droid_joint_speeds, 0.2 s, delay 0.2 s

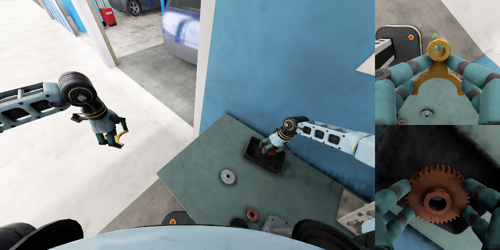R joints 76 64 -111 72 -85 56 95, 465 -464 90, 0 0 -100, -5 100 0, 60, tips 19 -38 131, 19 38 131, -19 38 131, -19 -38 131. L joints 111 73 -109 125 -85 87 51, 392 270 320, 1 0 -100, 100 0 1, 15, tips 19 16 129, 19 -15 128, -19 -37 131, -19 38 131. Torso joints 855. Base. Head 0 52. Camera 130 -1 729, 62 0 -78, 0 -100 0

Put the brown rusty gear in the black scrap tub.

[-0.24, -0.21, 0.00, -0.31, 0.11, -0.21, -0.11, 0.60, 0.000, 0.000, 0.000, 0.000, 0.000, 0.000, 0.000, 0.000, 0.000, 0.000, 0.000, 0.000, 0.00, 0.00, 0.00, 0.00, 0.00, 0.00, 0.00, 1.00, 0.000, 0.000, 0.000, 0.000, 0.000, 0.000, 0.000, 0.000, 0.000, 0.000, 0.000, 0.000, 0.000, 0.000, 0.000, 0.00, 0.00, 0.00]
